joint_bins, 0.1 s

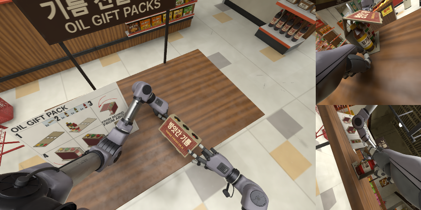R joints -8 16 115 92 -70 -100, 411 -104 41, 49 60 -63, -20 78 60, 0, tips 57 103 74, 31 145 93, 5 41 64, -20 142 101, -27 36 54. L joints 20 6 90 55 -103 -70, 490 162 -4, -3 -18 -98, -6 98 -18, 0, tips 33 -78 94, 27 -112 121, 5 -40 64, -11 -37 59, -27 -36 55. Torso joints 438. Base. Head 30 62. Camera 217 32 713, 41 23 -88, 50 -87 0

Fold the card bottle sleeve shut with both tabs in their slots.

128 128 129 128 128 126 0 128 128 128 128 128 128 128 128 128 128 128 128 128 128 128 128 128 128 128 128 128 0 128 128 128 128 128 128 128 128 128 128 128 128 128 128 128 128 128 128 128 128 128
